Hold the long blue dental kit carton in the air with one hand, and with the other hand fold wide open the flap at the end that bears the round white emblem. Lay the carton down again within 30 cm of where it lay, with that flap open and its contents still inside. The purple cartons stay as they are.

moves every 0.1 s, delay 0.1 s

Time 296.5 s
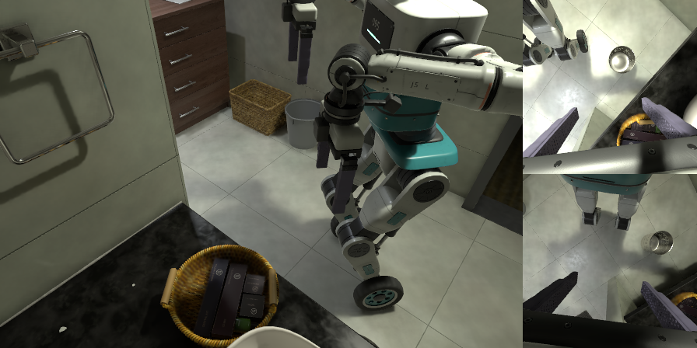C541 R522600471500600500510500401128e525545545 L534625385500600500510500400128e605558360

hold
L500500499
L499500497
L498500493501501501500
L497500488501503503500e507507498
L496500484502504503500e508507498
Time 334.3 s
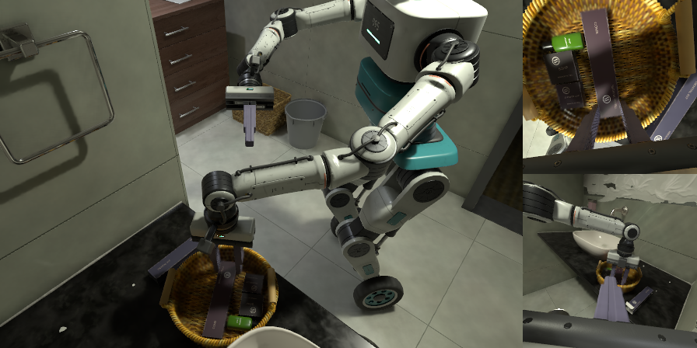C541 R491627426501530405400498499000e518599560 L478678370500600502401500514041e551601384

L501498499491500501500
L502498499492500501500
L505498499493499501500e508497492
L509498499
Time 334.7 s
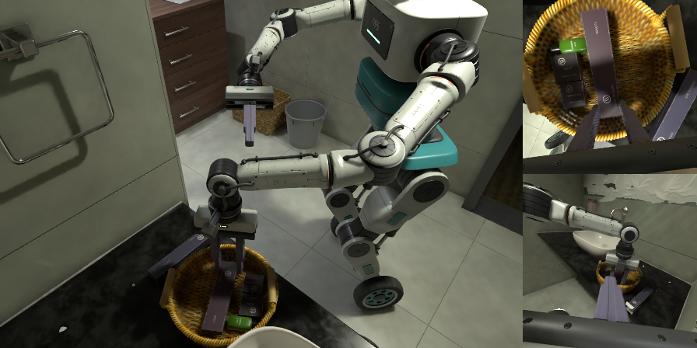C541 R491627426501530405400498499000e518599560 L479677370498599488401500514041e554602381

L512499498499499500500
L510501498502499499500
L506502500504499499500
L503502500504500499500
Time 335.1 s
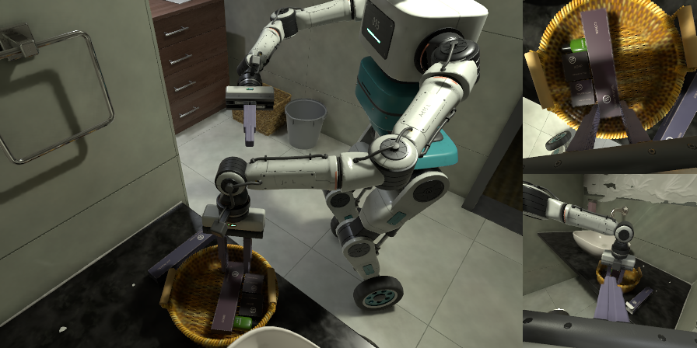C541 R491627426501530405400498499000e519599560 L483677369499599488401500512041e558601377

L501502500504500500500
hold
hold
hold
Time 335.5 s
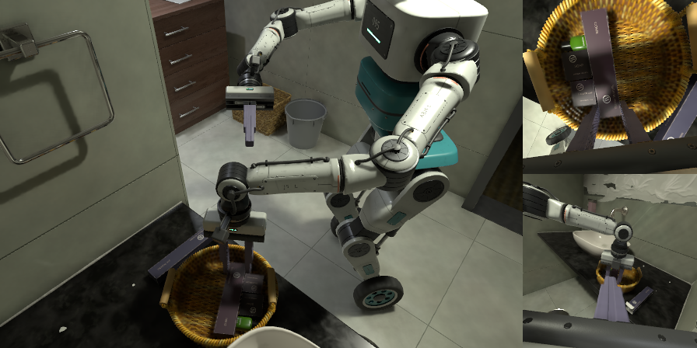C541 R491627426501530405400498499000e519599560 L484678369499600492401500512041e559601377

R500500500500500500540 L500500500500500500506
R500500500500500500540
R500500500500500500540
R500500500500500500540
R500500500500500500536
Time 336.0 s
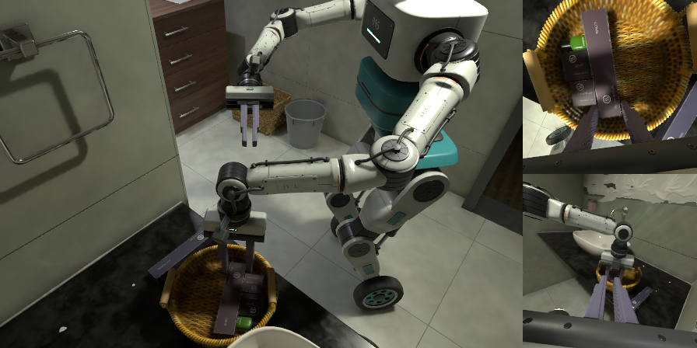C541 R491627426501530405400498499025e518599560 L484678369499600492401500512047e559601377

hold
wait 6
L500497500
L500492500
L500487500
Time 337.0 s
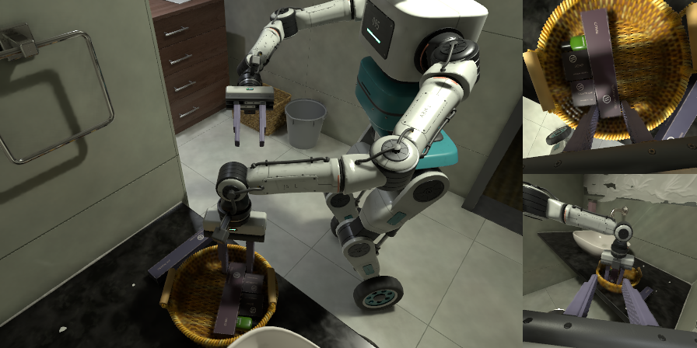C541 R491627426501530405400498499050e518599560 L484677369499600492401500512047e559601377

L500482500
L500475500
L500466500
L500460500
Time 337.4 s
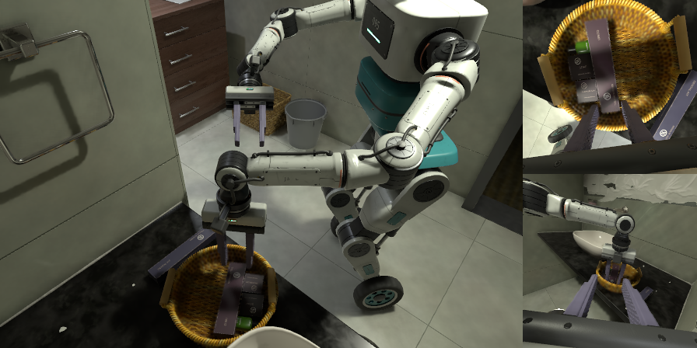C541 R491627426501530405400498499050e518599560 L484669369499600492401500512047e559598375

L500460500
L500467500
L500477500
L500488500
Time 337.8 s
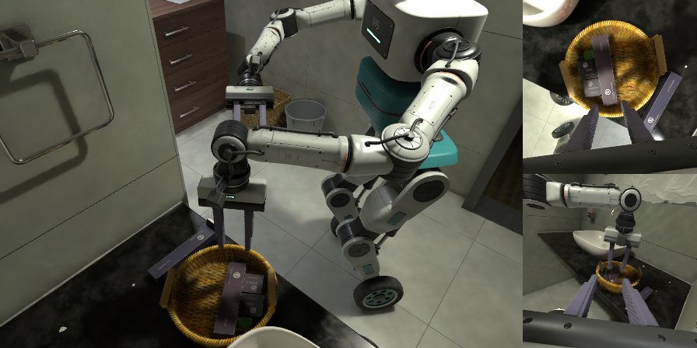C541 R491627426501530405400498499050e518599560 L483652369499600492401499512047e559592374

L500495500
L500499500
hold
hold
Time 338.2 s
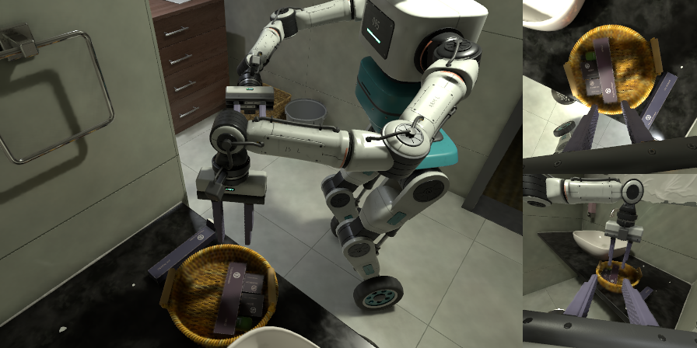C541 R491627426501530405400498499050e518599560 L483649369499600492401500512047e559591374

hold
hold
hold
hold
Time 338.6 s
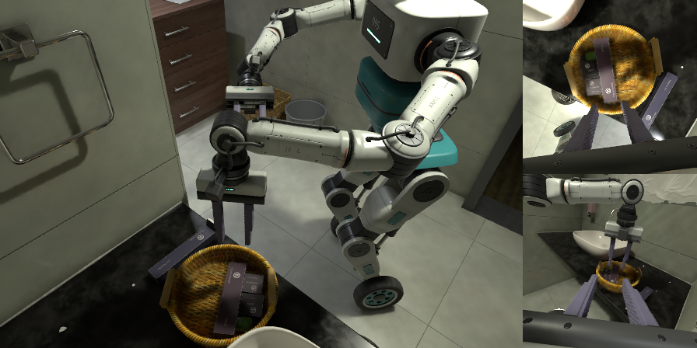C541 R491627426501530405400498499050e518599560 L484649369499600492401500512047e559591374

hold
hold
hold
hold
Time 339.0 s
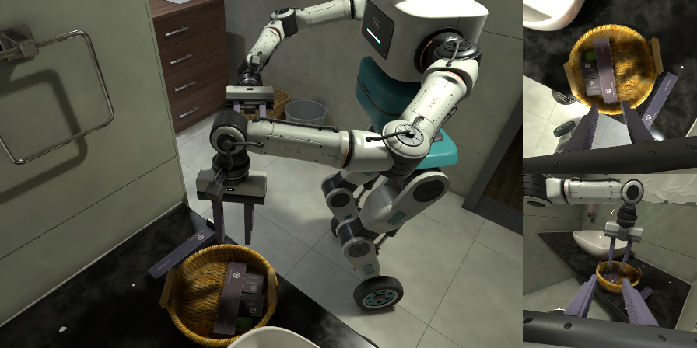C541 R491627426501530405400498499050e518599560 L484649369499600492401500512047e559591374

done
